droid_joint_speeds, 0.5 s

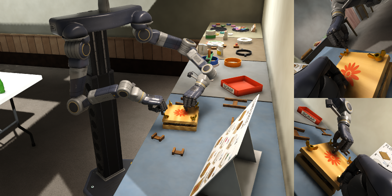R joints 65 7 -93 110 30 -56 -25, 414 37 935, 22 27 -94, 58 74 35, 0, tips 21 44 80, 17 48 125, 6 44 75, -10 40 66, -22 39 60. L joints 60 66 -98 76 121 -65 -86, 460 174 919, 1 -25 -97, -3 97 -25, 0, tips 21 -44 80, 18 -43 122, 6 -44 74, -10 -40 67, -22 -39 60. Torso joints 649. Base. Camera 1378 -848 1658, -70 57 -44, 65 76 -5

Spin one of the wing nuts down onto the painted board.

[-0.58, 0.19, 0.34, -0.10, -0.08, 0.11, 0.31, 1.00, 0.000, 0.000, 0.000, 0.002, -0.007, -0.003, 0.000, 0.000, 0.000, 0.000, 0.000, 0.000, 0.000, 0.000, 0.000, 0.00, 0.00, 0.00, 0.00, 0.00, 0.00, 0.00, 1.00, 0.000, 0.000, 0.000, 0.000, 0.003, 0.000, 0.000, 0.000, 0.000, 0.000, 0.000, 0.000, 0.000, 0.000, 0.000, 0.000, 0.000, 0.000, 0.000]
